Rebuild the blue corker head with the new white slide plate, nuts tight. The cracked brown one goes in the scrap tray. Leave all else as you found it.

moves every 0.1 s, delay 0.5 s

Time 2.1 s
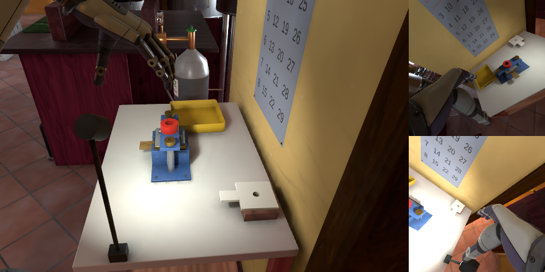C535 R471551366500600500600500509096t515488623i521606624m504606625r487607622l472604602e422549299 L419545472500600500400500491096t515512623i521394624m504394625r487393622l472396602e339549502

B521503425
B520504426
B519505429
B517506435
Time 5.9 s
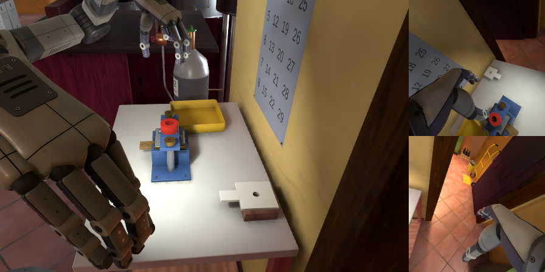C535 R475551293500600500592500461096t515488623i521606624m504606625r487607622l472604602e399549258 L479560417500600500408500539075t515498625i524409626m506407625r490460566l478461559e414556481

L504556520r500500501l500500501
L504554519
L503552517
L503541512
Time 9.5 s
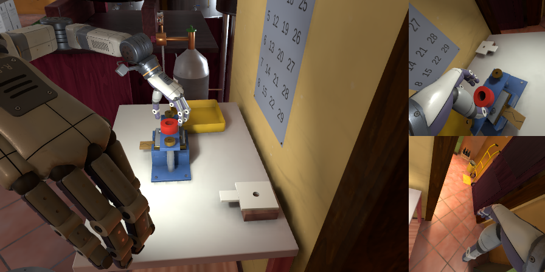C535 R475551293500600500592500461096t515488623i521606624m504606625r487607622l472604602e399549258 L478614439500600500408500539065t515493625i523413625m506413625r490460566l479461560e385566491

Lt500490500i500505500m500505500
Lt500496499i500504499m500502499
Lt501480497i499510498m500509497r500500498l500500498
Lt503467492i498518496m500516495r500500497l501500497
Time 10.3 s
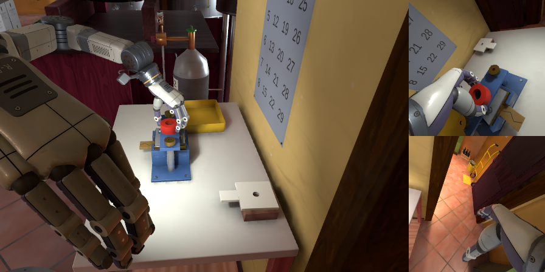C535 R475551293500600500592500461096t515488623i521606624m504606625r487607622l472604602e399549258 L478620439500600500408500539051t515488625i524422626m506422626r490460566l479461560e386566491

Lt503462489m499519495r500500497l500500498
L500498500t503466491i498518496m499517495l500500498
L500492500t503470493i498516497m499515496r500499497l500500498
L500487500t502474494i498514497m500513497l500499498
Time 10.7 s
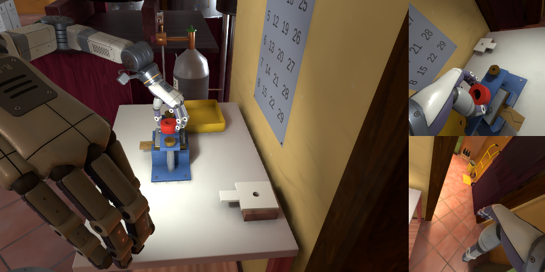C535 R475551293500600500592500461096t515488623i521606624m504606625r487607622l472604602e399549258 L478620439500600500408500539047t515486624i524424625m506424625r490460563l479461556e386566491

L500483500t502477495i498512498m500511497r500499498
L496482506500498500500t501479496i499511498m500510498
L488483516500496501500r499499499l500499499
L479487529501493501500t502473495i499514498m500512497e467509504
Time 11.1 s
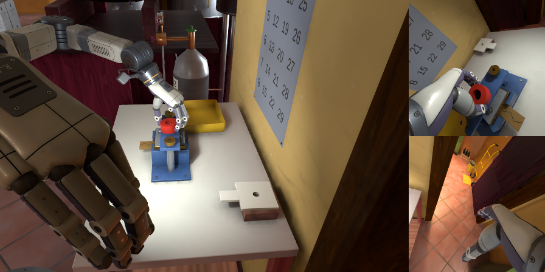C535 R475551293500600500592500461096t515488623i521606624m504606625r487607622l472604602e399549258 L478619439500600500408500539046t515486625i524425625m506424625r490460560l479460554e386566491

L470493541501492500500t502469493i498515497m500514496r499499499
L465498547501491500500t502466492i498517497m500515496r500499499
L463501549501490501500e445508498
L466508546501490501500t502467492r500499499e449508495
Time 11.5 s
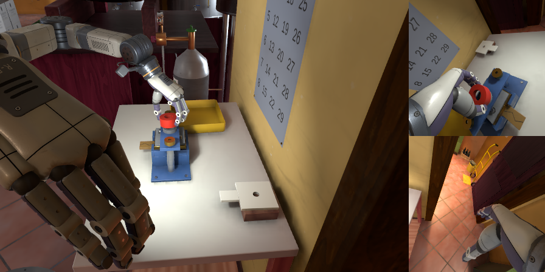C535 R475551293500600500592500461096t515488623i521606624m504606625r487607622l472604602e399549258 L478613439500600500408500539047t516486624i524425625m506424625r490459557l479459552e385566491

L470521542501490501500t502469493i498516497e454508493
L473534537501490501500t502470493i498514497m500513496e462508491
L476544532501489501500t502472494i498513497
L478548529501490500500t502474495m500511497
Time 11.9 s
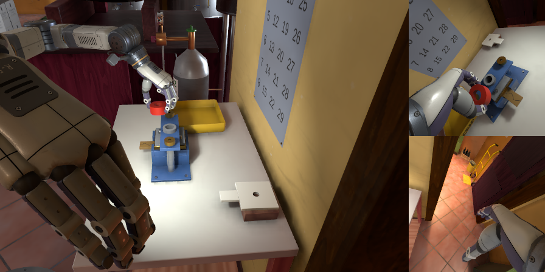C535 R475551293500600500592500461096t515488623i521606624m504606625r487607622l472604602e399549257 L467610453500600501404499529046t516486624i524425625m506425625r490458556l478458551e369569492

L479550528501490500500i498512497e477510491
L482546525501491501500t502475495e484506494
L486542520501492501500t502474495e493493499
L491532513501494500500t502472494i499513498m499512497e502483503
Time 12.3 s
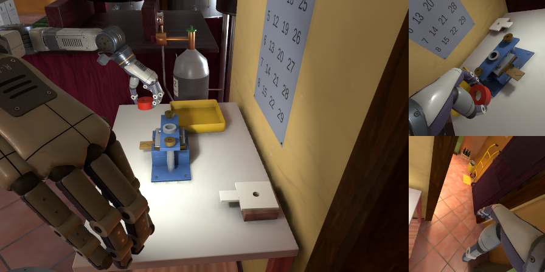C535 R475551293500600500592500461096t515488623i521606624m504606625r487607622l472604602e399549258 L455617469498600502401498516046t515486624i524425626m506425625r490457556l478458551e351572489

L495524506t502469493i499514497m499513496e503487503
L499514501t501484498i499507499m500507498e503494502
L500506500t500501500i499500500m501500500e503498501
Lt500502500i500498500m501498500
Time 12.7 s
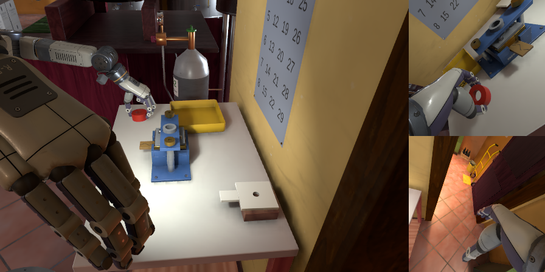C535 R475551293500600500592500461096t515488623i521606624m504606625r487607622l472604602e399549257 L446635479498600502400498503047t515487624i524425625m506425625r490457556l478458551e342575485

Lt500504500i500496500m500496500
Lt500508500i500489500m500489500r500501502l500501501
Lt500508500i500489500m500489500r500503503l501503503
Lt500504500i500493500m500492500r500502506l501502505
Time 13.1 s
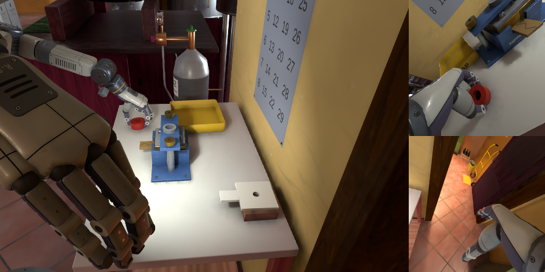C535 R475551293500600500592500461096t515488623i521606624m504606625r487607622l472604602e399549258 L444646483497600503400497497047t516487624i524425625m506425625r490457556l478458551e343571486

L500498500t500499500m500498500r500501504
L500490499r500500503l500500502
L500481499500503500500r500500502l500500502
L502475498499515501500r500500502e503479503
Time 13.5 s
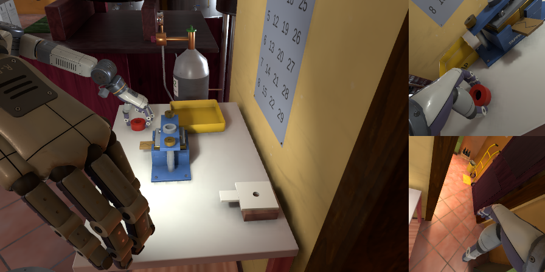C535 R475551293500600500592500461096t515488623i521606624m504606625r487607622l472604602e399549257 L444646483497600503400497497057t516492625i524420625m506420625r490458556l478458551e343570486

L504473497499529501500i500501500m500501500r500500504l501500504e510475505
L509473495499540500500t499488500i500512500m500512500
L512473492499546499500
L515474489499551499500t500489500i500510500m500510500
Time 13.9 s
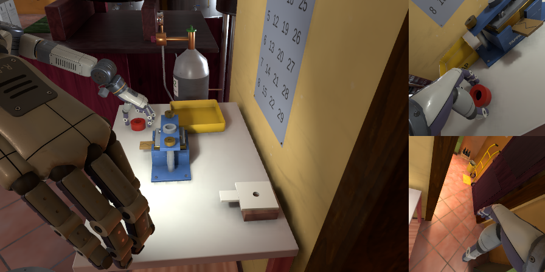C535 R475551293500600500592500461096t515488623i521606624m504606625r487607622l472604602e399549258 L444645483497600503400497497067t516495625i524413625m506413625r490460561l479461556e343570486

L516473486499555500500t500497500
L518473486499556500500t500498500
L519473485499556500500t500495499i500504499m500504499r500500499l500500499e561505505
L519473485499557501500t500498500i500501500m500501500r500500501l500500499
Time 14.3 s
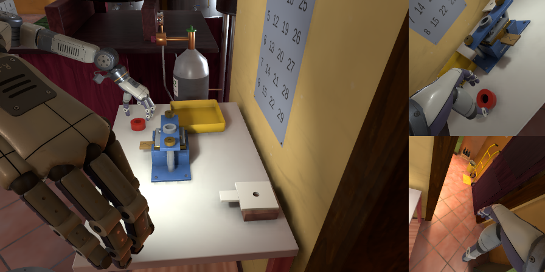C535 R475551293500600500592500461096t515488623i521606624m504606625r487607622l472604602e399549258 L445635482497600503404496528062t515492625i524415626m506415625r490460565l479461559e346563488

L519474486499556501500r500500501l500501500
L520478485500556501500i500498500l500500501
L523483483500556501500t500501500i500499500m500499500
L525489480501557501500r500500499
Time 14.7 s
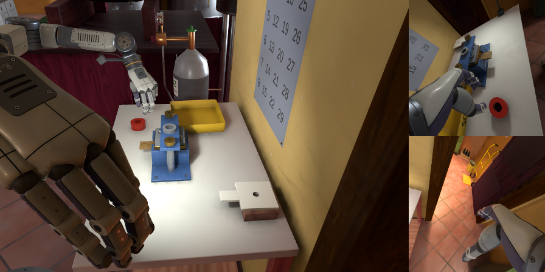C535 R475551293500600500592500461096t515488623i521606624m504606625r487607622l472604602e399549258 L451625477500600503444498583042t515482625i524425626m506425625r490460566l479461560e360567491

L527494479501556501500
L524499480500548501500
L517501486500533501500
L509502493501520501500
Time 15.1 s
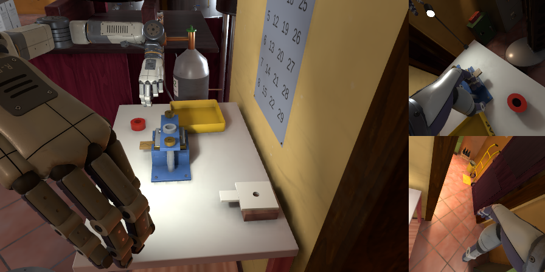C535 R475551293500600500592500461096t515488623i521606624m504606625r487607622l472604602e399549257 L459614472502600500515499599039t515480625i524426625m506426625r490460567l479461560e385565491

L505501497501513500500
L505501496500512500500
Re500500501 L506501496500511500500e511485492
L506501495501511500500e510485492
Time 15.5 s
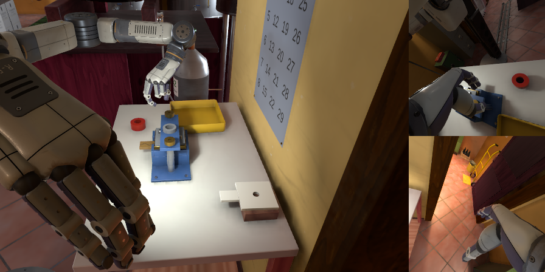C535 R475551293500600500592500461096t515488623i521606624m504606625r487607622l472604602e399549257 L469611464501600499577500564040t515481625i524425625m506426625r490460566l479461560e411561483

L506500496501512500500e509486492
L506501496500512500500e509490492
L506503496500513500500
L506506495500517500500
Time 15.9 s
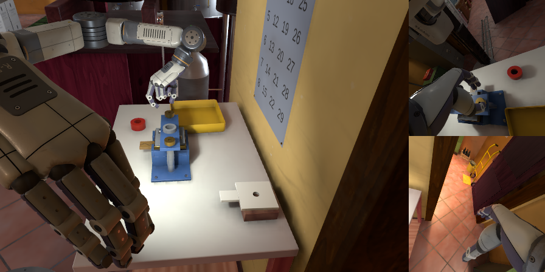C535 R474551293500600500592500461096t515488623i521606624m504606625r487607622l472604602e399549257 L472612462500600500589500545040t515481625i524425625m506426625r490460566l479461560e417560480

L506508495500520501500
L504507496500514501500
L502504498500507500500
L500501500
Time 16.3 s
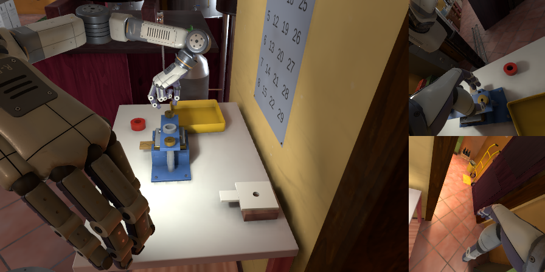C535 R475551293500600500592500461096t515488623i521606624m504606625r487607622l472604602e399549258 L474612460500600500595500530040t515481625i524425625m506426625r490460566l479461560e421555477

hold
hold
hold
hold
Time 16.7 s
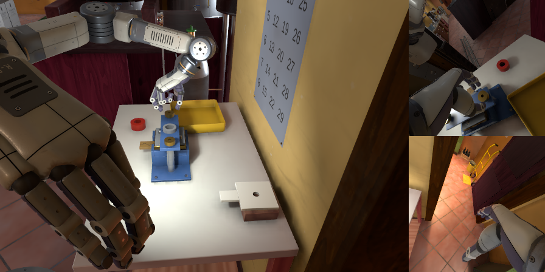C535 R475551293500600500592500461096t515488623i521606624m504606625r487607622l472604602e399549258 L476614459499600500600501509040t515481625i524425625m506426625r490460566l479461560e425553473

hold
hold
hold
hold
L500500501
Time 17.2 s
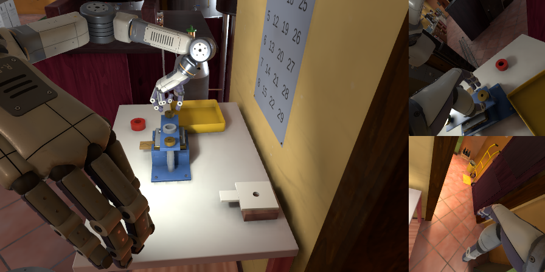C535 R475551293500600500592500461096t515488623i521606624m504606625r487607622l472604602e399549257 L476615459500600500600500507040t515481625i524425625m506426625r490460566l479461560e425553474

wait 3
L500506500
L500512499
L500515500
L500512500t500493500i500506500m500506500
L500508500t500487500i500512500m500512500
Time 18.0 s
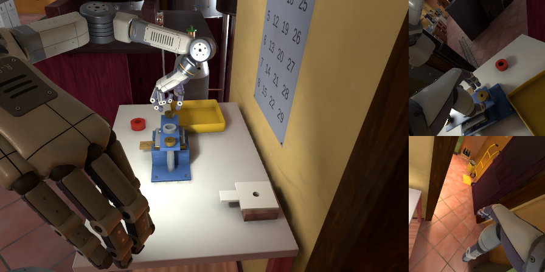C535 R475551293500600500592500461096t515488623i521606624m504606625r487607622l472604602e399549257 L476615459500600500600500507040t515481625i524425625m506426625r490460566l479461560e425553474

L500503499500499500500i500512500m500512500
Lt501492498i499504499m500503499l500500499
L500500500500500500500t502478492i498507496m499507495r500500497l500500497
Lt504465484i497514494m499514492l501500497
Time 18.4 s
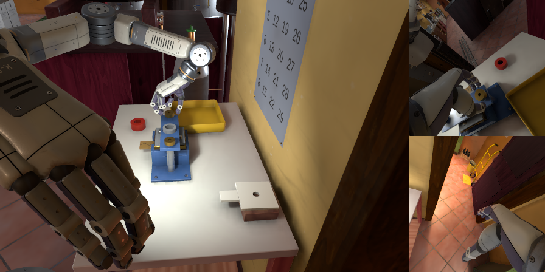C535 R475551293500600500592500461096t515488623i521606624m504606625r487607622l472604602e399549257 L476619459500600500600500507040t515481625i524426625m506426625r490460566l479461560e426554473

Lt504464484i498516495m499516493r500500497
Lt504464484i498518494m499517493r500500497l501499497
L498499500500498500500
L499499500500486500500m500517493r500500497
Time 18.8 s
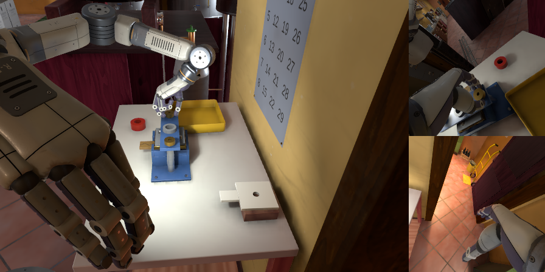C535 R475551293500600500592500461096t515488623i521606624m504606625r487607622l472604602e399549257 L476620459500600500600500508025t515474625i524434626m507433626r490460566l478461560e426554473

L499499499500472500500r500500497l500500498
L499499499500462500500
L499499500500460500500r500499497l500500498
L499499500500460500500
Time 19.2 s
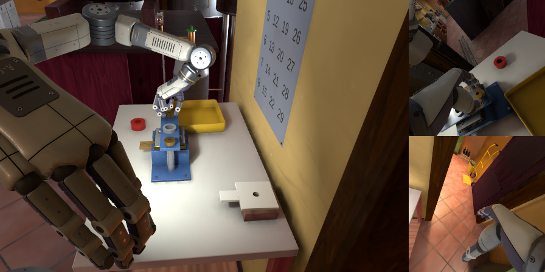C535 R475551293500600500592500461096t515488623i521606624m504606625r487607622l472604602e399549257 L477620459500600500600500508022t515471624i524434625m505434624r490460562l479460556e426554473

L499499499500462500500l500499498
L499499499500474500500
Lr499499499
hold
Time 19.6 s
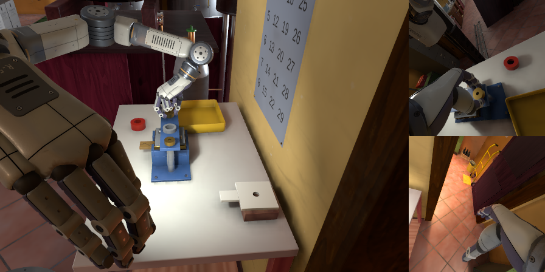C535 R475551293500600500592500461096t515488623i521606624m504606625r487607622l472604602e399549258 L476620459500600500591500542023t515472624i524434625m507434625r490460559l479460553e424556475

hold
L500499498500478499500t505467486i498514495m499516493r500498499l500499499
L500499498500455499500t505470488i498513496m499515494
L500499499500440499500t504471489i498512497m499514495
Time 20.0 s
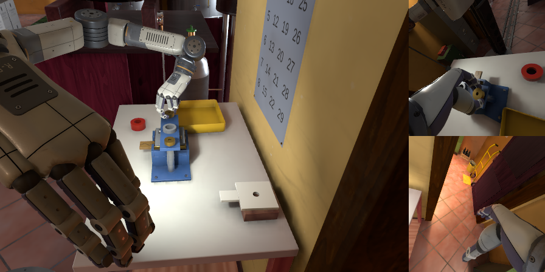C535 R475551293500600500592500461096t515488623i521606624m504606625r487607622l472604602e399549257 L476620459499600500565500576022t514471624i524435625m507434625r490459557l478459551e418559479

L500499499500438499500t504472490m499513495e446530522
L501500499500438499500t503476492i498510497m499511496
L501500499499437499500t503483495i498507498m499509497
L501500500499439500500m499508497
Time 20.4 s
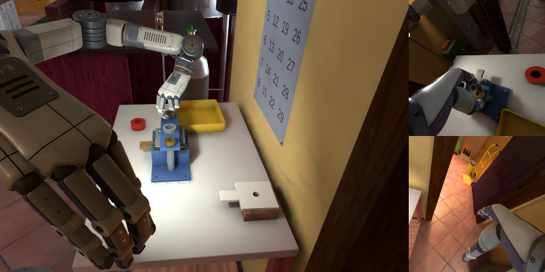C535 R475551293500600500592500461096t515488623i521606624m504606625r487607622l472604602e399549258 L476620459500600501552499586022t514472624i524435625m507434625r490457556l478458551e415560481

L501500500500441500500t503478493i498508498m499509497e457511506
L501500500500446500500t502482495i499507498m500507497
L501500500500449499500t502479494i498508498m500509497e476502502
L501500500500451499500t502475491i498511497m500511496e485501501
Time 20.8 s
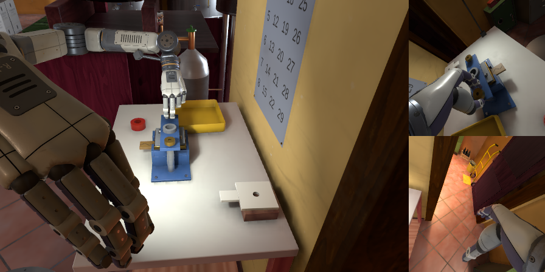C535 R474551293500600500592500461096t515488623i521606624m504606625r487607622l472604602e399549257 L476620459500600501474499596023t515472624i524435625m506434625r490457556l478458550e396570489

L501500500500451499500t502477492i498510497m500510496e495502500
L502500500500450500500t502474491i499511497m500511496
L502500501500448500500t503472489i498512496m499512495e518497499
L502500501500446500500t503470488i498513495m499514494
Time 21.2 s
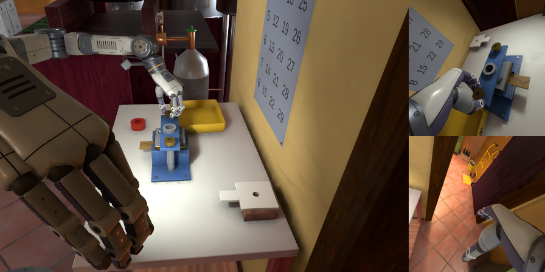C535 R474551293500600500592500461096t515488623i521606624m504606625r487607622l472604602e399549257 L476620459499600501415499552024t515473624i524434625m506434625r490457556l478458550e379575491

L501500501500442500500i498512496
L501500501501440500500t503471489m500513495
L501500502501438501500
L501500502501437501500
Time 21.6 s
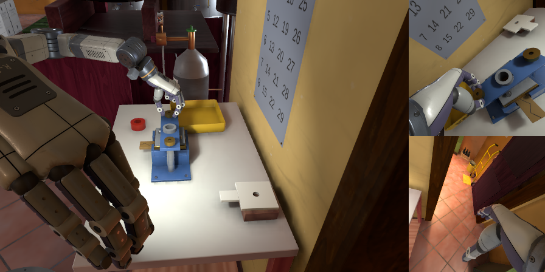C535 R474551293500600500592500461096t515488623i521606624m504606625r487607622l472604602e399549258 L476620458500600500400500490023t515472624i524435625m507434625r490457556l478458550e375575491

L500500502500436501500t504472490
L500499502501437501500t504473490i498511497m499512495
L500499502500437502500e546482474
L500499501500437502500t504474490i498510497
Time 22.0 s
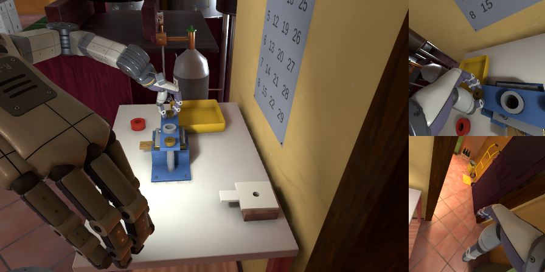C535 R475551293500600500592500461096t515488623i521606624m504606625r487607622l472604602e399549258 L476620458501600499434500425022t514472624i524435625m506434625r490457556l478458550e389570490

L499499501500450501500t502486496i499505498m500506498e526487481
L499499501501472501500t500501500i500501500m501500500
L499499501500503501500t500502500i500498500m500498500
L499500500500532501500t500504500i500496500m500496500
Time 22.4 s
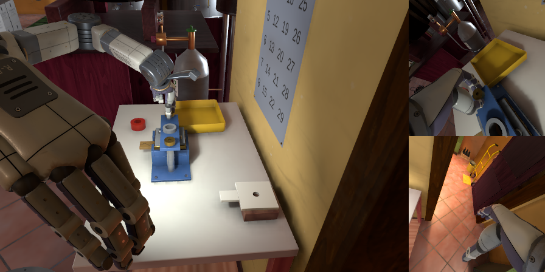C535 R475551293500600500592500461096t515488623i521606624m504606625r487607622l472604602e399549258 L476620458501600500511500401023t514472624i524435625m506434625r490457556l478458550e411562483

L499500500499552501500t501506500i500493500m500493500r500501502l500501501
L499500500500560501500t500506500i500494500m500495500r500504504l501502505
L499500500500562500500t501503500m500498500r500501505l500502504e454522524
L499500500500561500500r500501503l501502506
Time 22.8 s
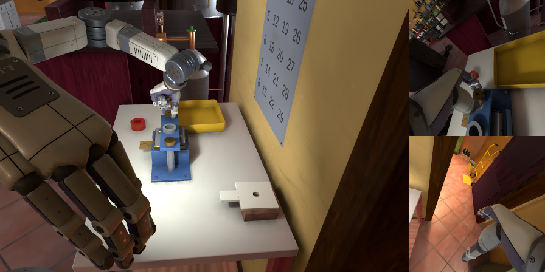C535 R475551293500600500592500461096t515488623i521606624m504606625r487607622l472604602e399549257 L476620459501600501561500421025t514474624i524435625m506433625r490457556l478458550e421557477

L500500500500561500500t500499500r500499505e441530522
L500499500500562500500t500499500l501500504
L500501500499561500500l500500502
L499501500499560500500r500500502l500500502e448520507
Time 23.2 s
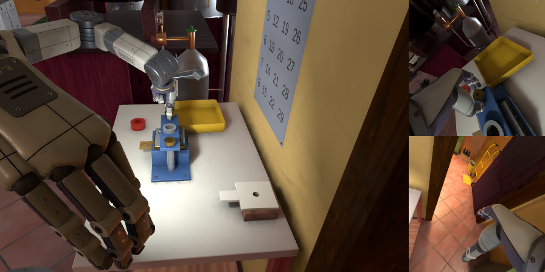C535 R475551293500600500592500461096t515488623i521606624m504606625r487607622l472604602e399549257 L476620459499600500499500400038t514480624i524428625m506427625r490459558l478460553e413560482

L500500500499557499500e459505505
L501500500499553499500e472486505
L500500501499550499500r500501501e486470504
L500500501499547500500e495473503
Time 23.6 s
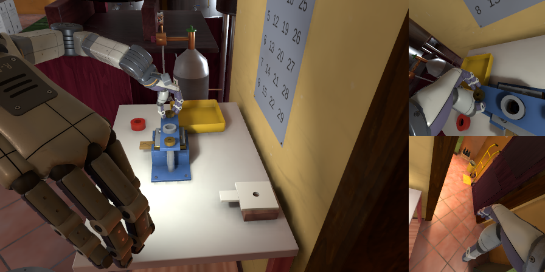C535 R475551293500600500592500461096t515488623i521606624m504606625r487607622l472604602e399549258 L476620458499600500427500432037t515480624i524427625m506427625r490459564l479461558e393570489

L501499501499544500500
L502500501499544500500
L501500501499547500500
L501500500499551500500
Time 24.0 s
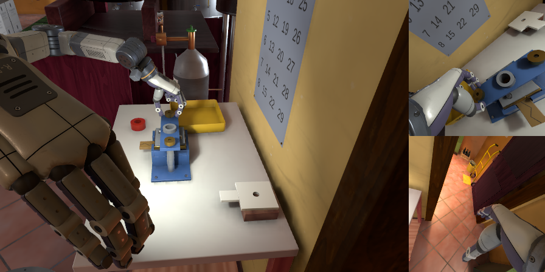C535 R475551293500600500592500461096t515488623i521606624m504606625r487607622l472604602e399549258 L476620459499600501400499500037t515479624i524427625m506427625r490459565l478461560e377572491

L500500499499556500500
L501500499499559500500
L500500500500561500500
L501500500500562500500
